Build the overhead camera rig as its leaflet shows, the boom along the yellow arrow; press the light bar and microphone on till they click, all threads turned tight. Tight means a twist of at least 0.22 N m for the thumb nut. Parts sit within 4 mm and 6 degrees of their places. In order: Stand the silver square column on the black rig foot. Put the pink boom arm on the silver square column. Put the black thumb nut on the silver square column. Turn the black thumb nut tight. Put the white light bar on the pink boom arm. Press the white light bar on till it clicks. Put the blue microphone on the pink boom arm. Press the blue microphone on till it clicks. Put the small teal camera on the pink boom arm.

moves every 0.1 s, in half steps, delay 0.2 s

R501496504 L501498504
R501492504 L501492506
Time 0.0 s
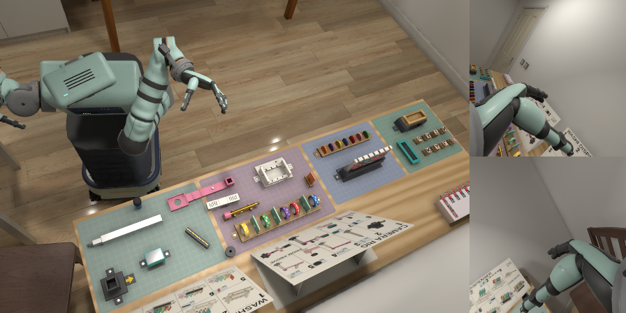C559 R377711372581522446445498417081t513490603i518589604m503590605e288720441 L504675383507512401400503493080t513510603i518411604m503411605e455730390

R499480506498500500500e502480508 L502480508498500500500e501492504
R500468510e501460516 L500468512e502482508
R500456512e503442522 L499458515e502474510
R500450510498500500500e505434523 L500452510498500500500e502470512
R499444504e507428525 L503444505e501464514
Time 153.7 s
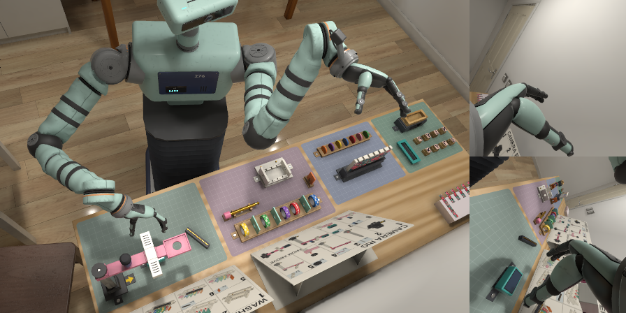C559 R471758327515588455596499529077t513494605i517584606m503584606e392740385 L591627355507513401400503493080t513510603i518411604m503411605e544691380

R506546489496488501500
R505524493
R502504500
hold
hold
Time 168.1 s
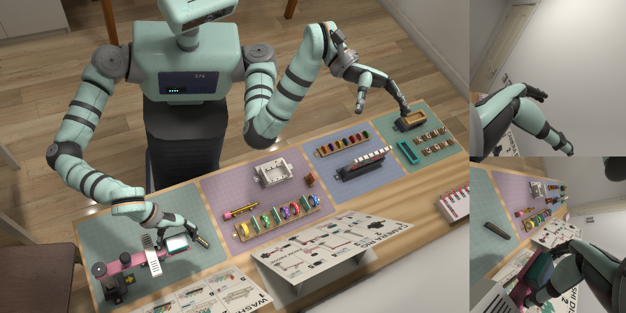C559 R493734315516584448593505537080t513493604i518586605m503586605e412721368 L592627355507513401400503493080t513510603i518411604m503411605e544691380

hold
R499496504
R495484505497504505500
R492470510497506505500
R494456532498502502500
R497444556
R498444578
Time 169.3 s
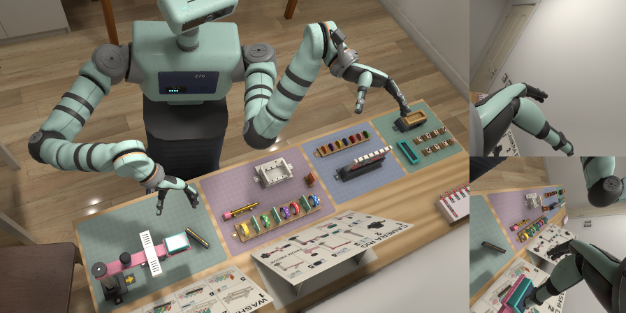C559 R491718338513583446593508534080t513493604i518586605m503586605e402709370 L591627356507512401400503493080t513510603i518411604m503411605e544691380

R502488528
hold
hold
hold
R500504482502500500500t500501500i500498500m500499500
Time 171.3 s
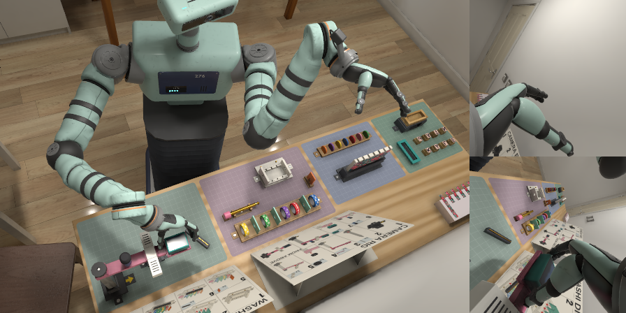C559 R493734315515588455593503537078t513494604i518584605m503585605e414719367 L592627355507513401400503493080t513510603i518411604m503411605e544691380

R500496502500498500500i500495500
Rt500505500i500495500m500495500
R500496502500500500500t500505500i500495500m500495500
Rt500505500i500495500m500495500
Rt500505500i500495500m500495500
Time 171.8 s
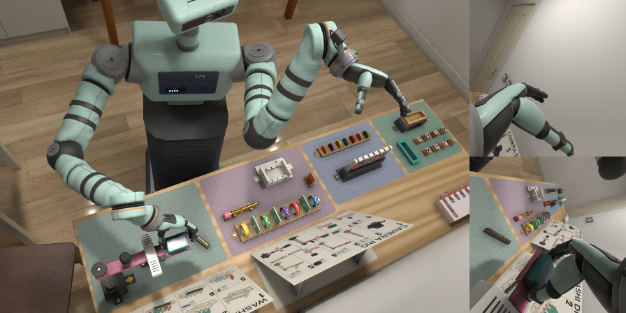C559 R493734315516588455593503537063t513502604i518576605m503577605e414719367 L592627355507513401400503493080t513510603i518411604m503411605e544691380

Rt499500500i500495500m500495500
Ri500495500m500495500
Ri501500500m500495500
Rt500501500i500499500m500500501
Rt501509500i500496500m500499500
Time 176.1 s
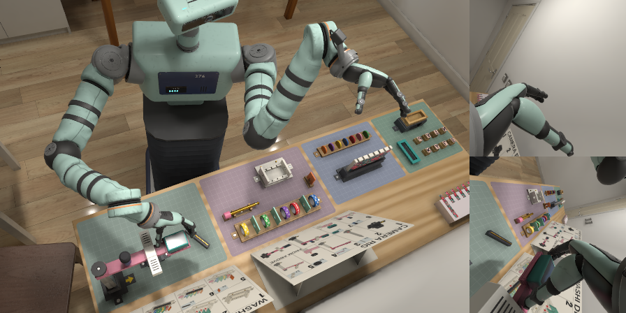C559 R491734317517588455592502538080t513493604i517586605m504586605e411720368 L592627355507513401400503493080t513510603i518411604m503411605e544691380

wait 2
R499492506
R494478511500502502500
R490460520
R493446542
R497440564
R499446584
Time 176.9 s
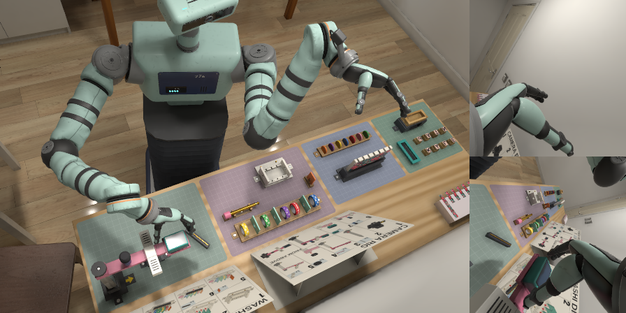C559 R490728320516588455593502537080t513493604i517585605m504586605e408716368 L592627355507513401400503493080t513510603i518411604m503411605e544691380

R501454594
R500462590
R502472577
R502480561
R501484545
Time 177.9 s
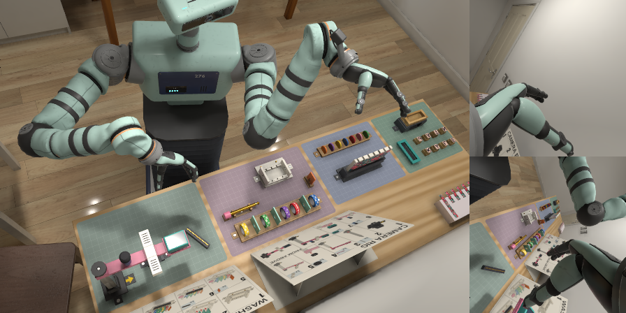C559 R490714349516588455593502537080t513493604i517585605m504586605e399706371 L592627355507513401400503493080t513510603i518411604m503411605e544691380

hold
hold
R501496504
hold
hold
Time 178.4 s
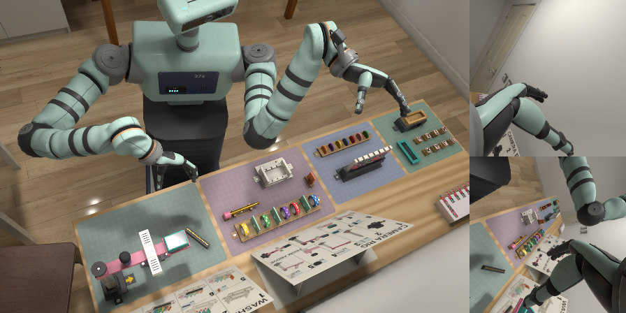C559 R490714349516588455593502537080t513493604i517585605m504586605e399706371 L592627355507513401400503493080t513510603i518411604m503411605e544691380

hold
hold
hold
hold
hold
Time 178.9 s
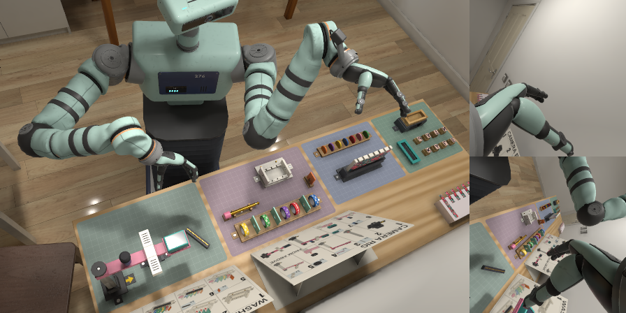C559 R490714350516588455593502537080t513493604i517585605m504586605e399706371 L592627355507513401400503493080t513510603i518411604m503411605e544691380

done
